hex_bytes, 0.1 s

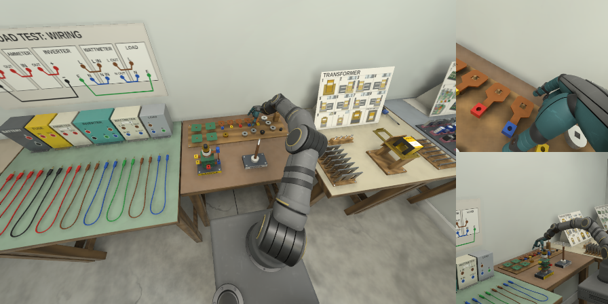R 131 572 684, -38 92 -7, -17 0 99, 58, tips 13 -9 104, 13 87 105, 5 36 62. Base. Head -10 52. Camera 613, 0 79 61, 100 0 0

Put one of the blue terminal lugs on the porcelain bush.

81381982C800800800491800800800800800800800800800800800800800800
